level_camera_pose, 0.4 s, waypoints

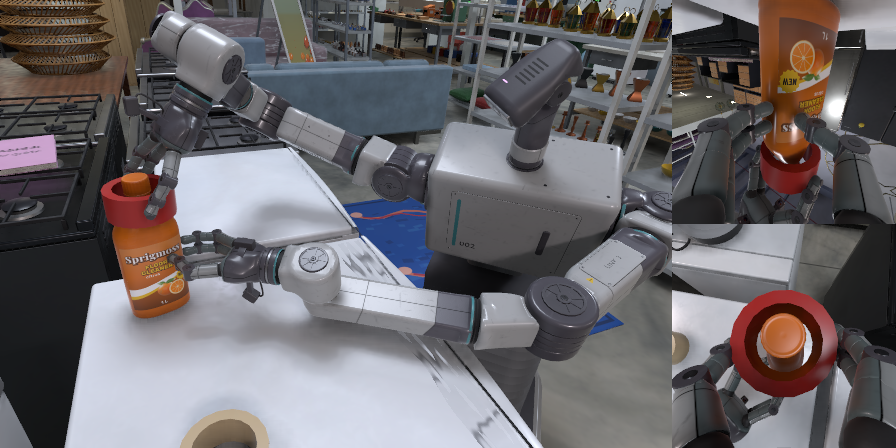R -293 300 605, -48 82 -32, -57 -1 82, 95, tips 0 -58 146, 12 55 147, -12 55 147. L -246 409 605, -97 3 23, -23 0 -97, 23, tips 0 20 144, 12 -20 146, -12 -21 146. Camera 522, 2 49 87, 100 -3 0
R427575401452582468443499582095t500500500i500500500m500500500 L439602401403503523477500403023t500500500i500500500m500500500

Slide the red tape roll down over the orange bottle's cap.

R427575401453582467443500582097t500499500i500501500m500501500 L438602401403503523477500403020t500499500i500501499m500503500
